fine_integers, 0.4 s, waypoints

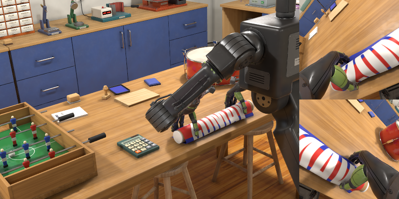R 360 -148 27, -21 0 -98, 98 2 -21, 83, tips 15 -2 124, 21 96 125, 4 96 125, -13 96 122, -27 97 106. L 355 156 27, -20 1 -98, -98 -2 20, 83, tips 15 2 124, 21 -96 126, 4 -96 126, -13 -96 122, -28 -97 106. Base. Camera -843 1207 851, 75 -54 -39, -60 -79 -6
35974,-14802,2729,-20894,-21295,2171,8315,1503,-204,12437,2139,9623,12501,410,9599,12549,-1299,9569,12172,-2730,9718,10603,35461,15561,2664,21441,-20997,-2255,8299,1509,243,12393,2120,-9551,12566,362,-9563,12558,-1258,-9622,12198,-2770,-9672,10628,0,0,0

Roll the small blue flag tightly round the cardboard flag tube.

35567,-14797,2743,-21099,-21497,1799,5506,1506,1141,12449,2135,7929,12526,412,8090,12562,-1297,8150,12185,-2721,8530,10922,35238,15550,2684,21609,-21164,-1938,5521,1509,-1262,12431,2116,-8236,12584,364,-8081,12568,-1255,-8229,12208,-2770,-8572,10928,6,1,-1
